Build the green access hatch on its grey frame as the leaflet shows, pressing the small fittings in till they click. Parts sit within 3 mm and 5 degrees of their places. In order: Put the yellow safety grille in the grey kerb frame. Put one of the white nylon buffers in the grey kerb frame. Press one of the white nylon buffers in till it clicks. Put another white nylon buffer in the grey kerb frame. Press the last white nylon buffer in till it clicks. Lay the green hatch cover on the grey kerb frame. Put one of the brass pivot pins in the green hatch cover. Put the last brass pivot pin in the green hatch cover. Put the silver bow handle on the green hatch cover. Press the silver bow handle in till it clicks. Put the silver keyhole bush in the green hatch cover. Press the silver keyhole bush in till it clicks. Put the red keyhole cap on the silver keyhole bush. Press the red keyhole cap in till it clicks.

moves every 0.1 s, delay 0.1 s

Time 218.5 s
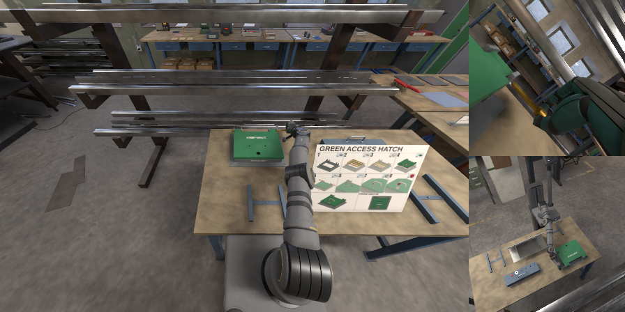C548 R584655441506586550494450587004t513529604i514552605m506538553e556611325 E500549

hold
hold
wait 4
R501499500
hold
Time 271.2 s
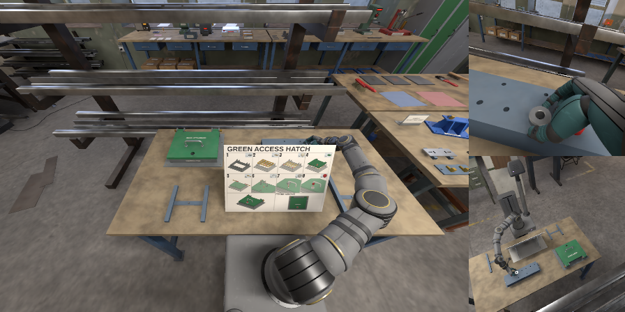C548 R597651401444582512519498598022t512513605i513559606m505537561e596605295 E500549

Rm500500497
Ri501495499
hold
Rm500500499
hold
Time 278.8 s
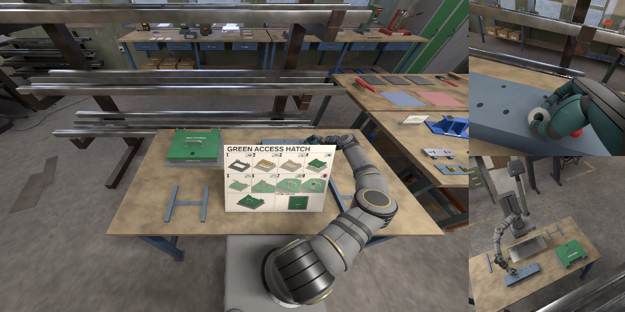C548 R597649401444582512519498598013t514521604i514555605m506538553e596604295 E500549

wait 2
R499502500
R499503500
R500504500
R499505500
R499505500
hold
R499505500
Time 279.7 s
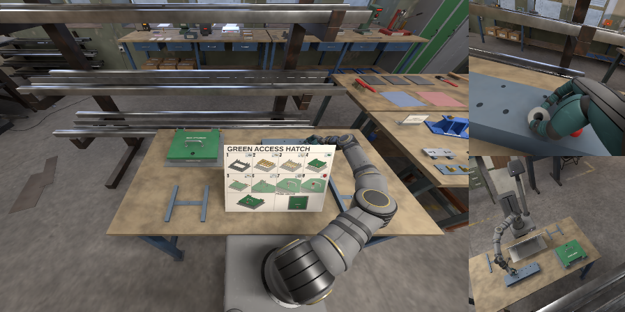C548 R597650401444582513519498598013t515521604i514555605m506538553e596604296 E500549

hold
hold
Rt500508498i501492498
Rt499500500i500499500
Rt500499500i500501500
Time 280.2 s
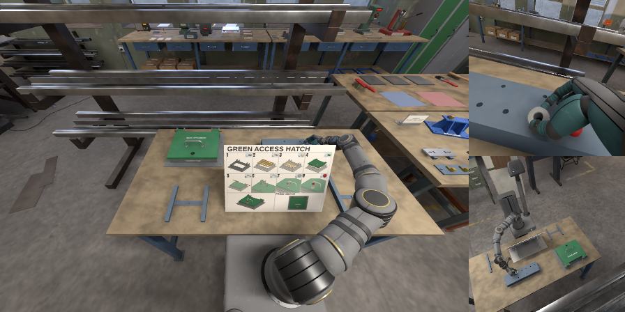C548 R597650401444582512519498598013t515521604i514555605m506538553e596604296 E500549

Rt499497500i500501500
Rt499496500i500501499
Rt498495501i500501500
Rt497488501i500509500m500499504
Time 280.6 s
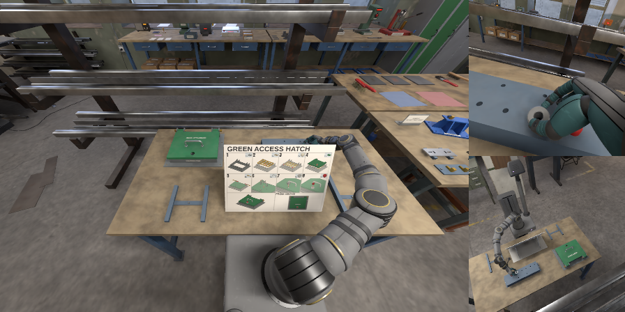C548 R597650401444582512519498598014t517521603i514558605m506538553e596604296 E500549

Rt495485501i499512500m500500505
Rt494484500i499509500m500500505
Rt494488500i499504500m500500505
Rt498498500m500500504
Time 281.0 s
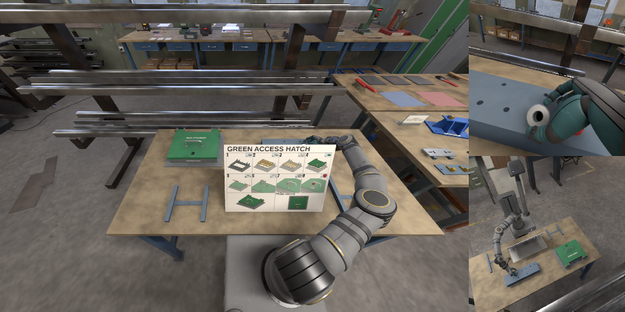C548 R597651401444582512519498598032t513509604i513568605m506537557e596605295 E500549

Rt501503500m500499504
Rt502506500
hold
R500500500
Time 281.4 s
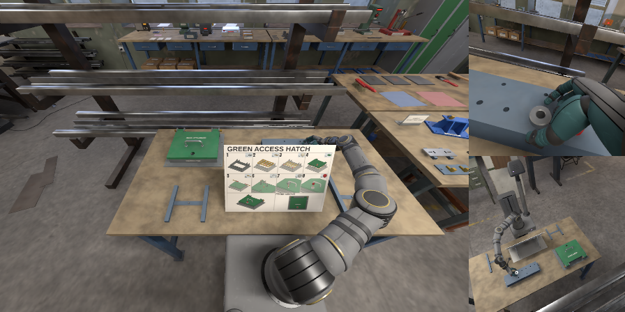C548 R597651401444582512519498598033t512507604i513569605m506537562e596605295 E500549

hold
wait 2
Rt500504500i500495500
hold
Rt500504500i500495500
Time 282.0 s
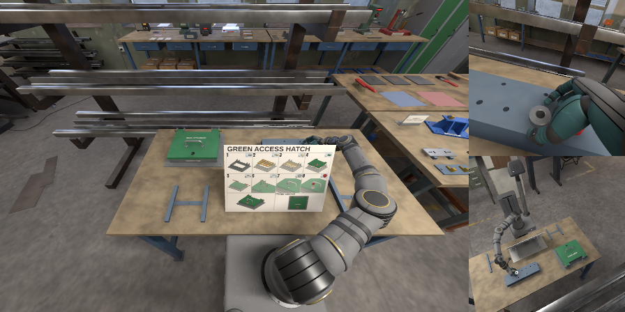C548 R597651401444582512519498598028t513511604i513567605m506536562e596605295 E500549

Rt500504500i500495500
Rt500499500i500495500
Ri500495500
Ri500495500
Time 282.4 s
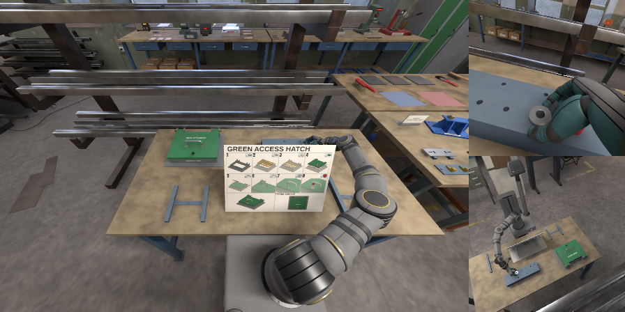C548 R597651401444582512519498598023t513513604i513561605m506536562e596605295 E500549

Ri500495500
Rt500504500i500497499
Rt500505500i500497499m500500498
Rt500506500i500496499m500500497
hold
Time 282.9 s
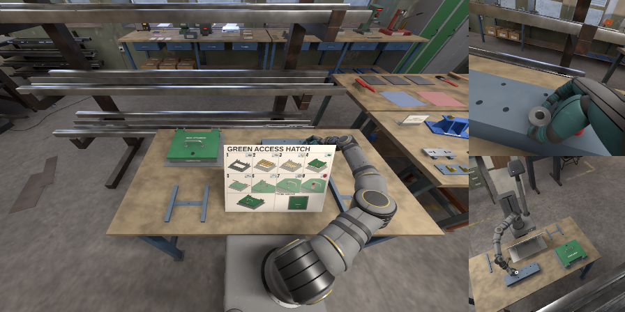C548 R597651401444582512519498598023t513513604i513559605m506536562e596605295 E500549

Rm500500498
Ri501495499m500500498
hold
hold
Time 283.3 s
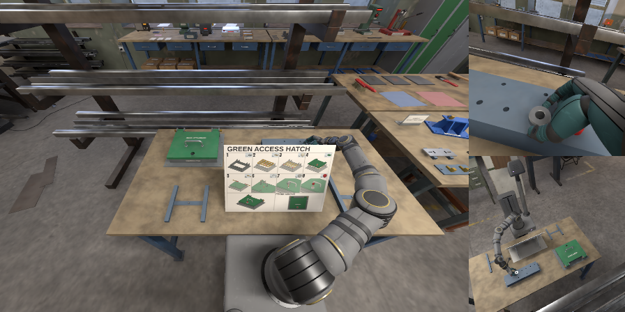C548 R597651401444582512519498598022t513513605i513559605m506537558e596605295 E500549

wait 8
Ri500496499
hold
hold
hold
Ri500496500
hold
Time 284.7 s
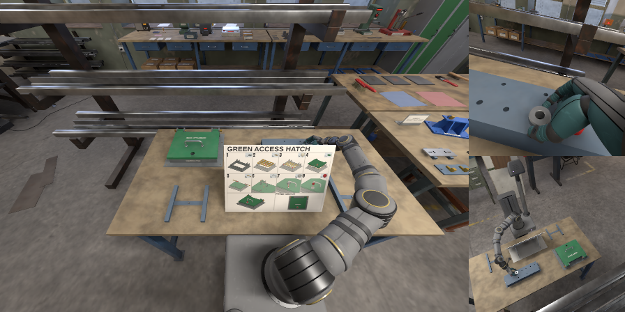C548 R597651401444582512519498598022t513513605i513559605m506536558e596605295 E500549

hold
Ri501495499
hold
hold
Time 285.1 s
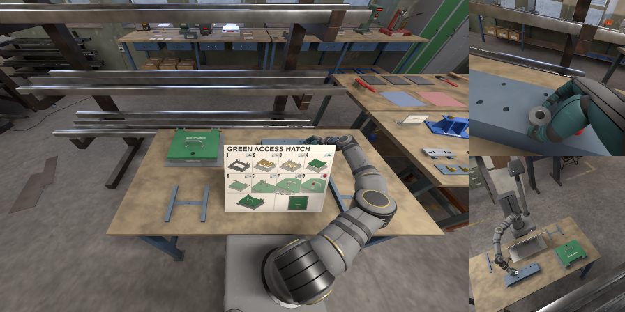C548 R597651401444582512519498598022t513513605i512559606m506536558e596605295 E500549

Ri500496499
hold
hold
hold
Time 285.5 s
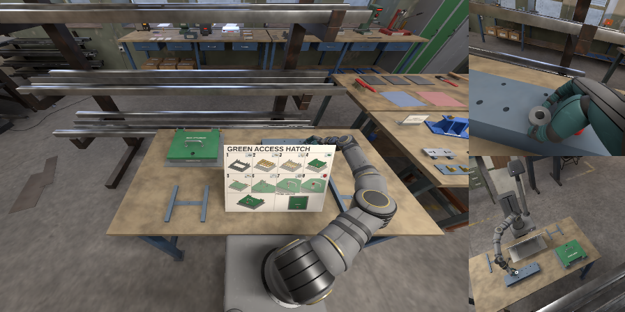C548 R597651401444582512519498598022t513513605i513559605m506536558e596605295 E500549

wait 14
Rt500504500i501497500
Rt500501500i500499500
Rt500499500i500501500
Rt500498500i500501500
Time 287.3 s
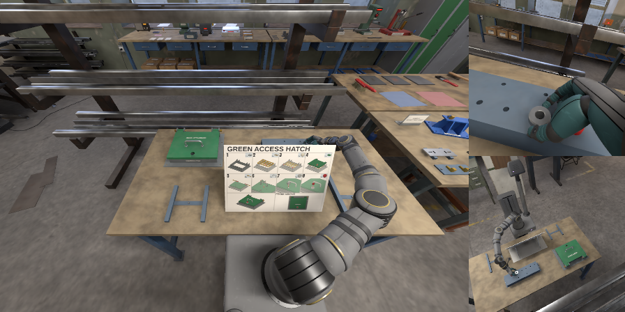C548 R597651401444582512519498598022t513513605i513560606m506536558e596605295 E500549

Rt500497500i500502500
Rt500497500i500503500
R500500500t500495500i500507500m500500501
Rt500498500i500507500m500500503
Rm500500504
Rt500501500
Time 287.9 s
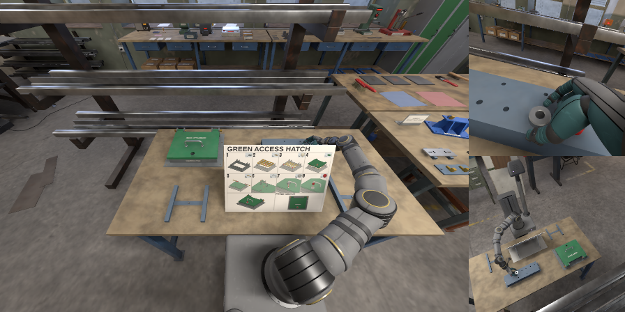C548 R597651401444582512519498598030t513509605i513566605m506536559e596605295 E500549

hold
Rm500500501
hold
R499499500
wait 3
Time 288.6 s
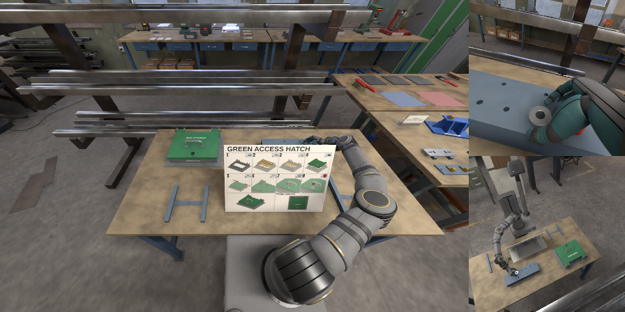C548 R597651401444582512519498598030t513509605i513568605m506536562e596605295 E500549

Rt500502500i500497500
Rt500504500i500495500
Rt500505500
Ri500495500
Rt500505500i500494500
Rt500500499i500494500
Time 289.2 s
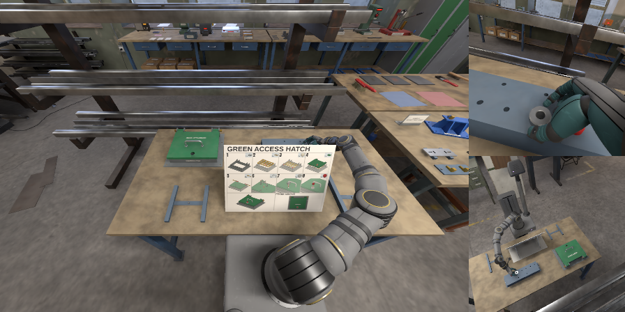C548 R597651401444582512519498598024t513513605i513563606m506536562e596605295 E500549

Rt500499500i500494500
Rt500503499i500497499
Rt500506500i501495499m500500499
Ri501496499m500500498
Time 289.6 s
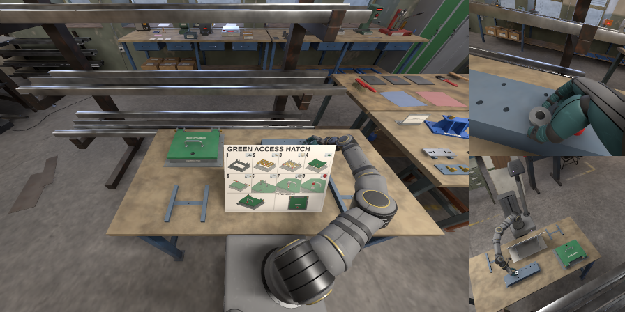C548 R597651401444582512519498598023t513513605i512559606m506536562e596605295 E500549

Ri501495499m500500497
hold
Ri500495499m500500498
Rm500500498
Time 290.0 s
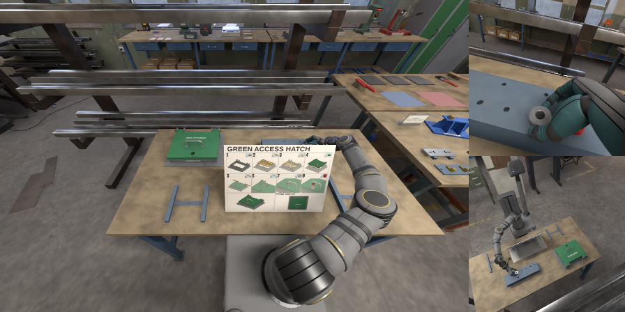C548 R597651401444582512519498598022t513513605i513559605m506536559e596605295 E500549

Rt501506499
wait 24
Ri500496499
hold
hold
hold
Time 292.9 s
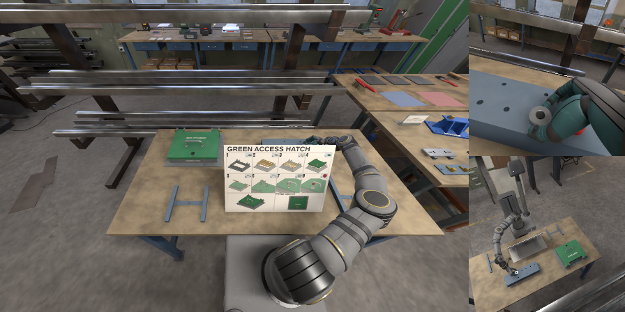C548 R597651401444582512519498598022t513513605i512559605m506536557e596605295 E500549

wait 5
Rt500506499
hold
hold
hold
hold
R500501500
R500503500
R500504500
R500505501
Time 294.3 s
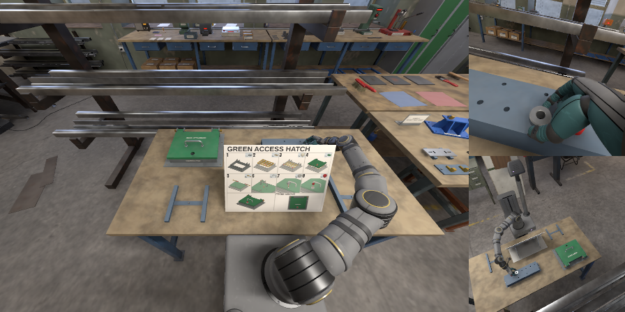C548 R597651401444582512519498598022t513513604i512560605m506536557e596605295 E500549

hold
R500505501
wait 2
R500504500
R500503500
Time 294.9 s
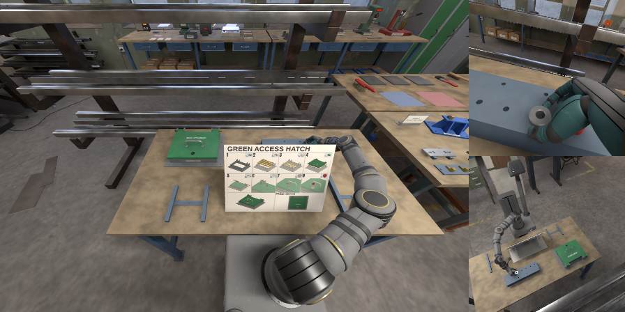C548 R597651401444582513519497598022t513513604i513559605m506536557e596605296 E500549

R500501500
hold
R500500500
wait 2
Rt501511499i501491499
Rt501518497i502485496m500501499
Rt502522495i503481494m500500498
Ri503481494m500500497
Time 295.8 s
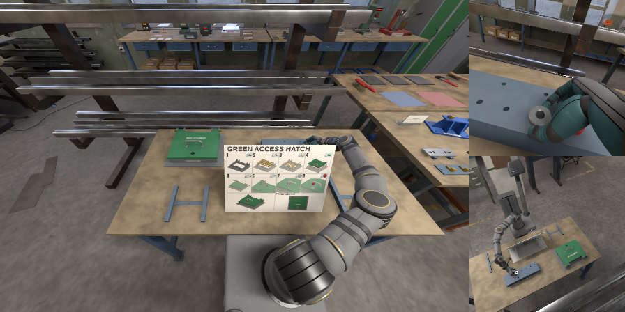C548 R597651401444582512519498598022t513513605i513559605m506537557e596605295 E500549

hold
Rm500500498
Rm500501498
hold
hold
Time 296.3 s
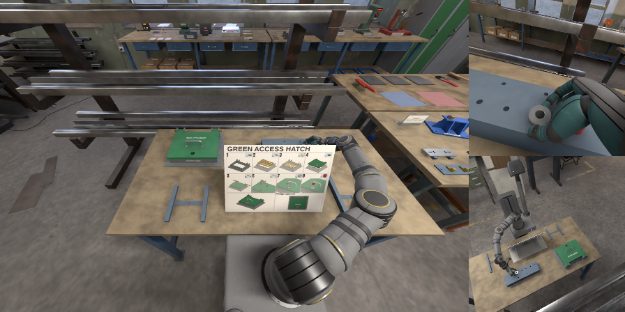C548 R597651401444582512519498598022t513514605i514558605m506537553e596605295 E500549

Rt502522495
hold
R500499500
R500498500
R500497500
R500495500
R500495500
R500496500t502521495
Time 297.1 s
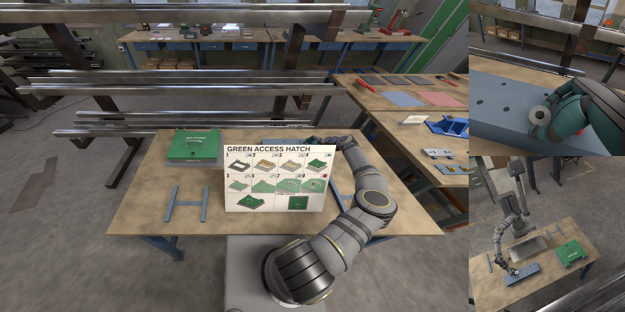C548 R597651401444582512519498598021t512514605i514557605m506538553e596604295 E500549

Rt500515496i501484495
Rt500515496i501484495
hold
hold
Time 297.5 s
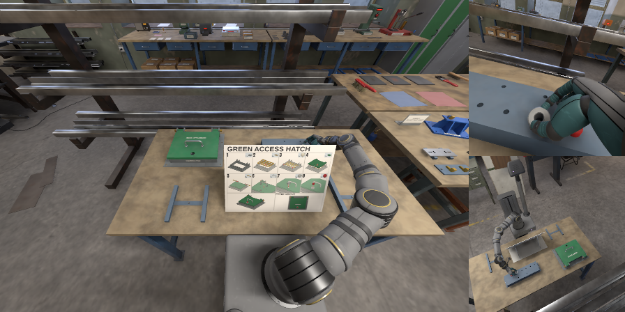C548 R597649401444582512519498598013t514521604i513555604m506538553e596604295 E500549

Ri503484495
hold
hold
R499502500
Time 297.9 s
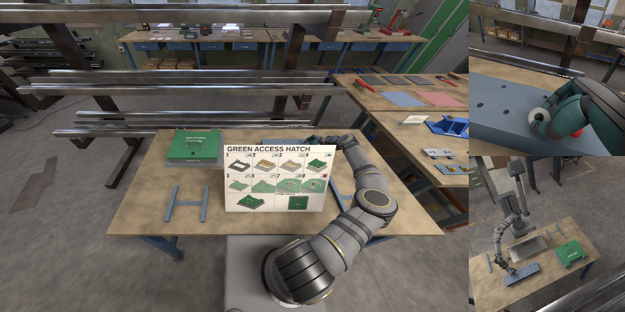C548 R597649401444582512519498598013t514521604i513555605m506538553e596604295 E500549

R499503500
R499504500
R500505500
hold
R499505500
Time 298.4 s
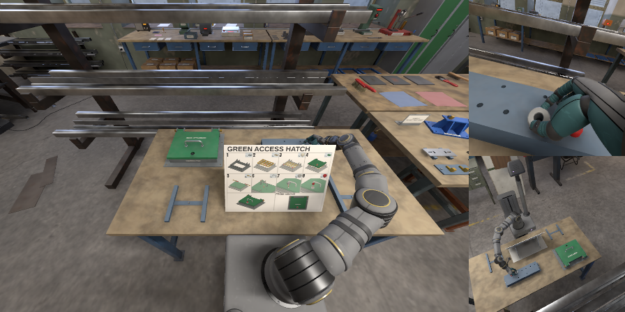C548 R597650401444582513519498598013t514521604i514555605m506538553e596604295 E500549

hold
hold
R499505500t499512497i501487496
Rt499505499i500495499
Rt500499500i500501500
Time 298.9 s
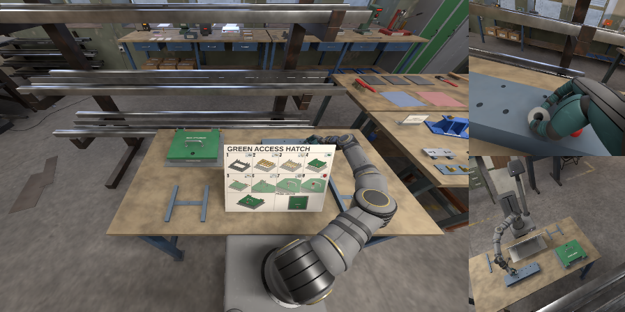C548 R597650401444582512519498598013t515521604i514555605m506538553e596604296 E500549

Rt500498500
Rt499497500i500501500
Rt499496501i501501500
Rt498492501i500505500m500500501
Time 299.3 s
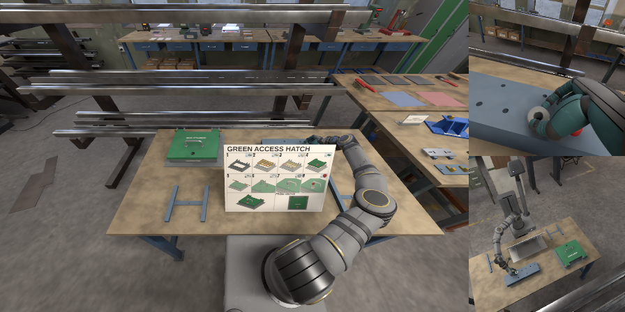C548 R597650401444582512519498598014t516521603i513558605m506538553e596604296 E500549

Rt497486501i500511500m500499505
Rt495484501i499510500m500498506
Rt494485500i499506500m500499506
Rt495493500m500500505
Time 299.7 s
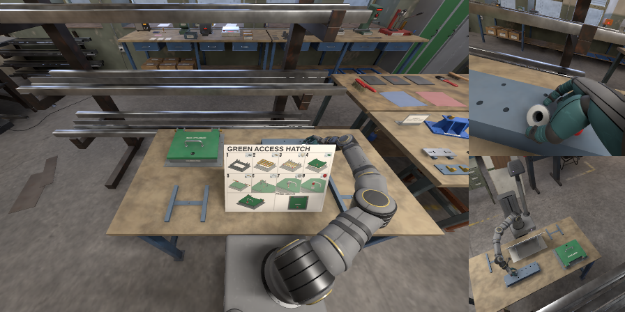C548 R597651401444582512519498598031t514509605i513568605m506536558e596604295 E500549

Rt499502500
Rt501505500
hold
hold
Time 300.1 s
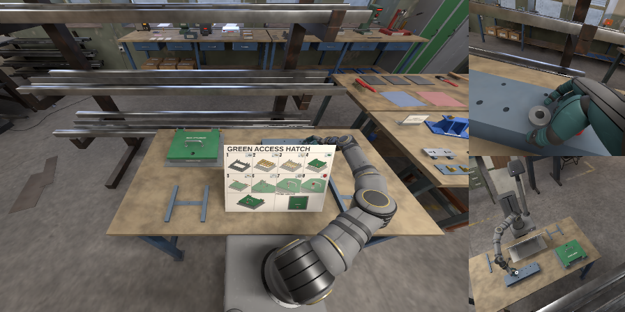C548 R597651401444582512519498598032t512508604i513568605m506536562e596605295 E500549

R500501500m500500501
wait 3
Rt501502500i500498500
Rt501505500i500495500
Rt500505500
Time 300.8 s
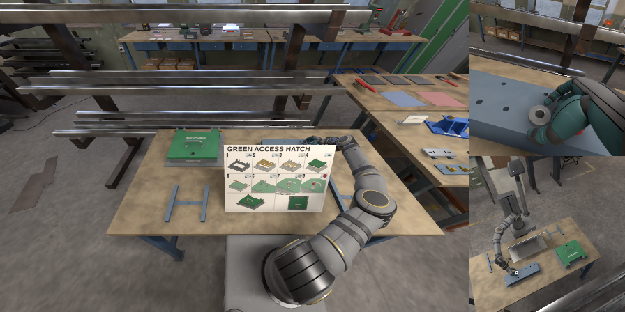C548 R597651401444582512519498598029t513510604i513568605m506536562e596605295 E500549

Rt500505500i500495500
Rt500499500i500495500
Rt500499500i500495500
Ri500495500
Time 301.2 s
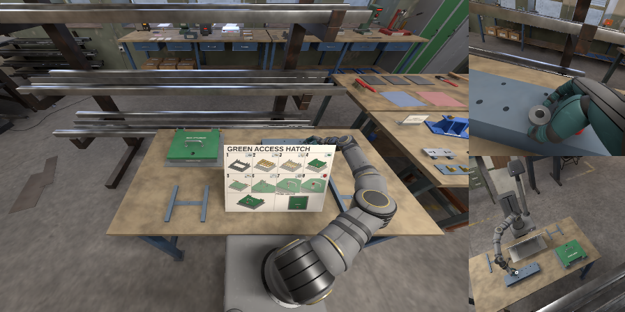C548 R597651401444582512519498598024t513513604i513562605m506536562e596605295 E500549

R499500500i500495500
Ri500495500
Rt500502500i500498500
Rt500505500i500495499m500500498
hold
Rt500506500i500494499m500500497
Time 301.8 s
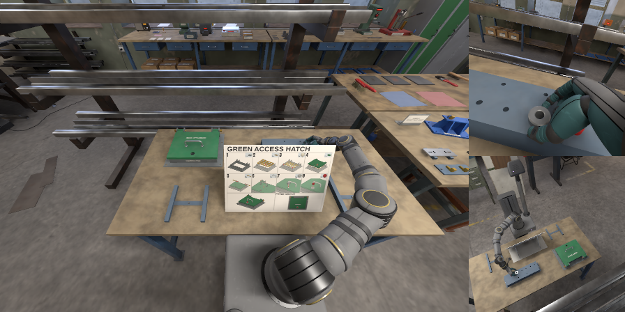C548 R597651401444582512519498598023t513513604i513559606m506536562e596605295 E500549

Rm500500497
hold
Rm500500498
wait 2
R500501500
R500502500
R500504500
R500505500
R500506500
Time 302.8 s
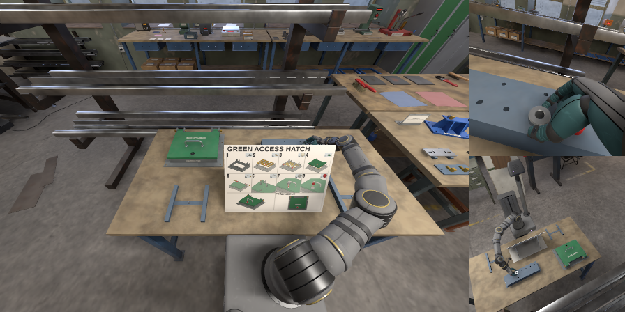C548 R597651401444582512519498598022t513513605i512559606m506536558e596605295 E500549

hold
R499507500
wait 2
R499506500
R499505500
R499503500
R499502500
R499501500
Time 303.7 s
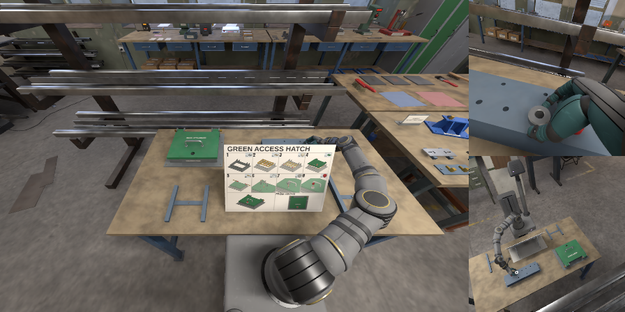C548 R597651401444582513519497598022t513513605i513559606m506536558e596605295 E500549

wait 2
Rt501507499i501493499
Rt501513498i502487497
Rt502520495i503481494m500501498
Rt502521495i503480493m500500497
Rt501522495i502479494
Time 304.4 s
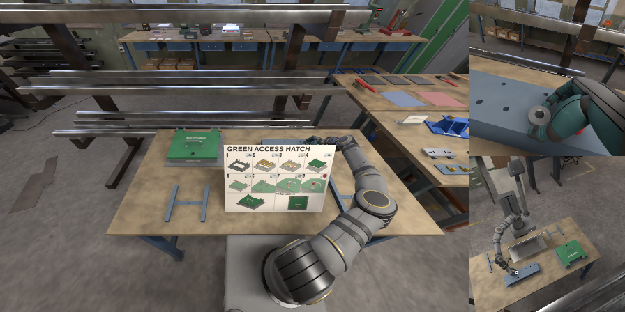C548 R597651401444582513519498598021t513514605i513558606m506537557e596605295 E500549

Rm500500498
Rt502522495i502480494m500501498
R500501500
R500501500
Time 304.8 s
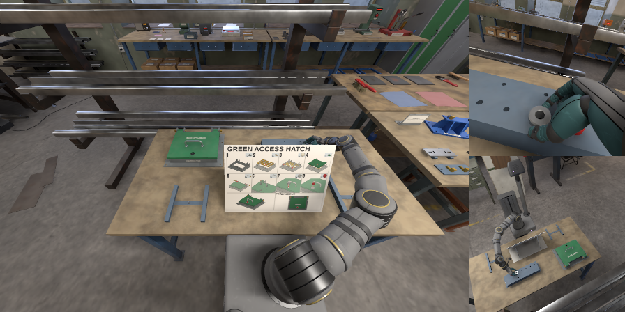C548 R597651401444582513519498598022t512513605i513558606m506537554e596605295 E500549

R500500500
R500498500
R500497500
R499496500t502517497i502486496m500500499
R499495500t502515497i501488497
Rt503517497i502486496
Rt501510498i501488497
